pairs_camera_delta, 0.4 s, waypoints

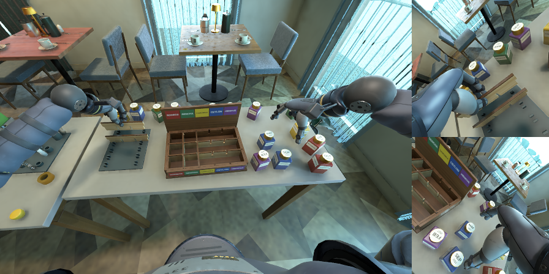R 267 -31 514, 0 63 77, -37 -72 59, 96, tips 15 -11 123, 23 106 124, 6 106 125, -10 40 66, -21 39 59. L -343 -60 629, 0 63 77, -5 77 -63, 0, tips 16 -38 124, 23 -54 125, 7 -53 126, -10 -40 60, -21 -40 54. Base. Head -5 51. Camera 552, 0 -63 -78

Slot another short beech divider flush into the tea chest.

R: position x=+0 y=+0 z=+0 thumb thumb_x=+0 thumb_y=-1 thumb_z=+0 index index_x=-1 index_y=+0 index_z=+0 middle middle_x=+0 middle_y=+0 middle_z=+0 ring ring_x=+0 ring_y=+0 ring_z=+0 little little_x=+0 little_y=+0 little_z=+0 | L: position x=+40 y=+16 z=-81 rotation rx=+0.2 ry=+9.3 rz=+10.8 grip=-1 thumb thumb_x=+1 thumb_y=-16 thumb_z=-6 index index_x=-2 index_y=+7 index_z=-3 middle middle_x=-2 middle_y=+10 middle_z=-5 ring ring_x=+0 ring_y=-1 ring_z=-2 little little_x=+0 little_y=-2 little_z=-3 | head pan=+0.1 tilt=-0.1
